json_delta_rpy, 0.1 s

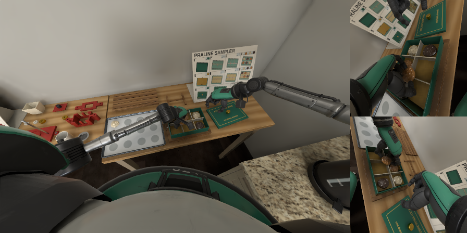R 472 -136 133, -1 0 -100, 44 90 0, 31, tips 15 15 125, 15 79 126, 6 43 74, -10 40 66, -21 39 59. L 411 25 55, 0 0 -100, -91 42 0, 25, tips 17 -20 106, 16 -74 107, 6 -44 67, -10 -41 59, -22 -41 54. Base. Head 8 56. Camera 73 10 610, 55 8 -83, 14 -99 0

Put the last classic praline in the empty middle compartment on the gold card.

{"right": {"grip": 0.37, "thumb": {"thumb_x": 0.1, "thumb_y": -4.4, "thumb_z": -0.2}, "index": {"index_x": 0.0, "index_y": 4.6, "index_z": -0.1}}, "left": {"grip": 0.23, "index": {"index_x": -0.3, "index_y": -1.2, "index_z": 0.8}}}
